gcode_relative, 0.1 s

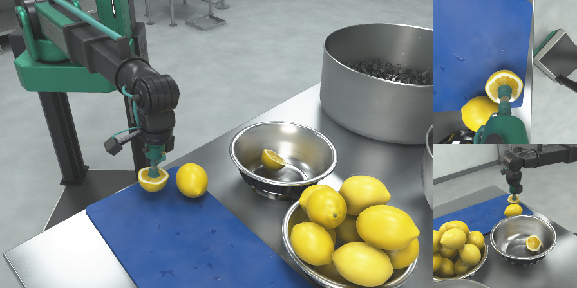R 639 403 64, 1 -12 -99, -61 -79 9, 0. Camera 1295 557 618, -81 -3 -58, -3 100 0

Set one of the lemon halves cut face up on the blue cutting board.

G91 G1 X-0.2 Y3.3 Z-3.4 A0.0 B0.0 C0.5 S0.0
